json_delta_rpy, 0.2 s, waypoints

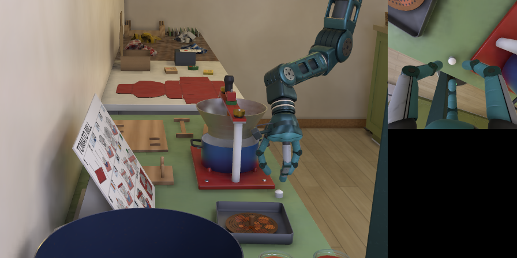R 113 403 831, 0 -1 -100, 59 -81 1, 46, tips 0 -31 153, 27 16 153, -27 16 153. Base. Camera -389 1666 1356, 50 -82 -30, -85 -53 2

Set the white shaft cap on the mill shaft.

{"arm": {"position": {"x": 0.2, "y": -0.7, "z": -9.1}, "rotation": {"roll": 0.6, "pitch": -0.1, "yaw": 0.7}, "thumb": {"thumb_x": 0.0, "thumb_y": -0.3, "thumb_z": -0.1}, "index": {"index_x": 1.0, "index_y": 0.4, "index_z": 0.0}, "middle": {"middle_x": -0.2, "middle_y": 0.3, "middle_z": 0.1}}, "base": {"forward": 0.1, "left": 0.0, "turn_left": 0.0}}
